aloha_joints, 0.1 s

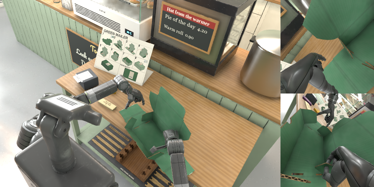R joints 38 28 -42 100 37 -59 -6, 538 -89 846, 27 -2 -96, 66 74 17, 0, tips 17 32 108, 20 47 105, 7 45 63, -10 43 56, -22 42 50. L joints 58 29 -45 64 56 -67 -8, 627 222 849, -9 4 -100, -88 47 10, 72, tips 15 12 123, 15 -106 123, 7 -44 75, -10 -40 66, -21 -39 59. Torso joints 298. Base. Camera -140 -371 1896, 58 42 -70, 62 -78 5
[1.012, 0.506, -0.792, 1.125, 0.985, -1.167, -0.134, 0.74, 0.015, 0.012, 0.123, 0.015, -0.106, 0.123, 0.007, -0.044, 0.075, -0.010, -0.040, 0.066, -0.021, -0.039, 0.059, 0.657, 0.494, -0.740, 1.739, 0.646, -1.027, -0.112, 0.00, 0.017, 0.032, 0.108, 0.020, 0.047, 0.105, 0.007, 0.045, 0.063, -0.010, 0.043, 0.056, -0.022, 0.042, 0.050, 0.298, 0.000, 0.000, 0.000]

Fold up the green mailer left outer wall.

[0.984, 0.476, -0.796, 1.059, 0.971, -1.094, -0.173, 0.75, 0.015, 0.012, 0.124, 0.015, -0.106, 0.123, 0.007, -0.044, 0.075, -0.010, -0.040, 0.067, -0.021, -0.039, 0.059, 0.653, 0.495, -0.739, 1.738, 0.646, -1.017, -0.114, 0.00, 0.019, 0.046, 0.099, 0.025, 0.030, 0.088, 0.007, 0.045, 0.063, -0.010, 0.043, 0.056, -0.022, 0.042, 0.050, 0.298, 0.000, 0.000, 0.000]
